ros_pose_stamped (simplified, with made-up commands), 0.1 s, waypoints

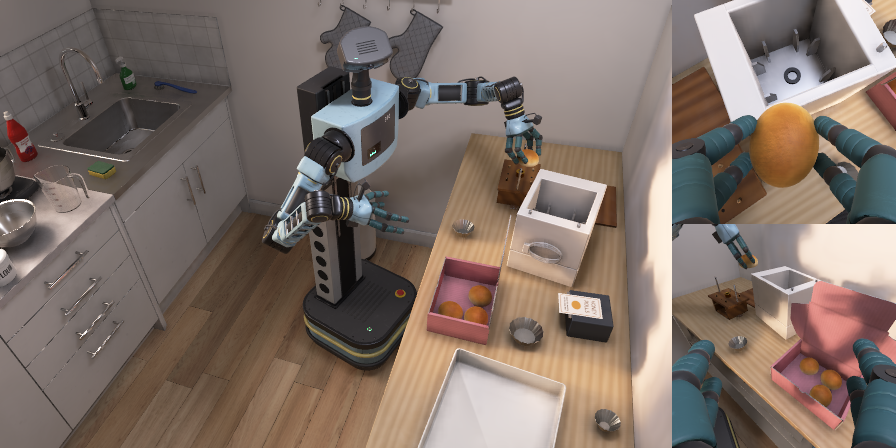R 366 -303 363, 52 77 -38, 84 -55 4, 112, tips 19 -66 131, 19 66 131, -19 66 131, -19 -66 131. L 543 223 311, 48 -13 -87, -28 -96 -2, 46, tips 19 32 131, 19 -30 131, -19 -34 131, -19 33 131. Base. Camera 985 -1258 1306, -50 57 -65, 79 61 -7
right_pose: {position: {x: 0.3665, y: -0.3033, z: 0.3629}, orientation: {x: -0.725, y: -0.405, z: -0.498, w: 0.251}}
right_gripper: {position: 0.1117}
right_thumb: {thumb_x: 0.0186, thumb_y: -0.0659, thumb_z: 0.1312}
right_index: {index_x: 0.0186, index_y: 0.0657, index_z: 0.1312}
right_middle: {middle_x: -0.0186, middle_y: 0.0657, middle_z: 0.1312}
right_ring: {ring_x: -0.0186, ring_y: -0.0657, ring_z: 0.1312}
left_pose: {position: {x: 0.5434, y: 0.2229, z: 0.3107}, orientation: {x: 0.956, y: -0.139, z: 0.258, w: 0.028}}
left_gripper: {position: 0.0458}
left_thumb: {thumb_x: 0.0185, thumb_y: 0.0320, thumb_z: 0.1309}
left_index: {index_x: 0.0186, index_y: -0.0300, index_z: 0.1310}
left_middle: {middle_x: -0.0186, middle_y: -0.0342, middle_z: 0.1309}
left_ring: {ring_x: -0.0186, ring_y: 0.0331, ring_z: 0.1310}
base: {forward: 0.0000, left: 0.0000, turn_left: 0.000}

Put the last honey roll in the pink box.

right_pose: {position: {x: 0.3661, y: -0.3048, z: 0.3626}, orientation: {x: -0.724, y: -0.404, z: -0.500, w: 0.252}}
left_pose: {position: {x: 0.5430, y: 0.2215, z: 0.3114}, orientation: {x: 0.956, y: -0.135, z: 0.258, w: 0.025}}
left_gripper: {position: 0.0316}
left_thumb: {thumb_x: 0.0185, thumb_y: 0.0295, thumb_z: 0.1302}
left_index: {index_x: 0.0186, index_y: -0.0260, index_z: 0.1305}
left_middle: {middle_x: -0.0186, middle_y: -0.0276, middle_z: 0.1305}
left_ring: {ring_x: -0.0186, ring_y: 0.0264, ring_z: 0.1301}
base: {forward: -0.0015, left: -0.0227, turn_left: 0.024}
